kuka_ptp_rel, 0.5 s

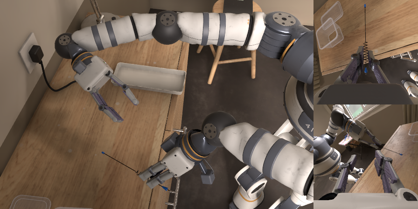R joints 115 44 66 27 -1 -115 106, 474 -298 140, -16 95 -26, 87 1 -50, 50. L joints 133 -2 71 85 -98 -54 27, 501 -133 72, 50 -29 -81, -83 -44 -36, 11. Torso joints 390. Camera 662 134 756, -34 -51 -79, -83 56 -1

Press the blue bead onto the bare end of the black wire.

R: PTP_REL {A1 0.04, A2 -0.01, A3 -0.05, A4 0.05, A5 0.03, A6 0.04, A7 0.01}
L: PTP_REL {A1 -6.39, A2 -11.16, A3 1.45, A4 -24.07, A5 10.81, A6 -5.74, A7 -12.12}
L: GRIP(0.5)
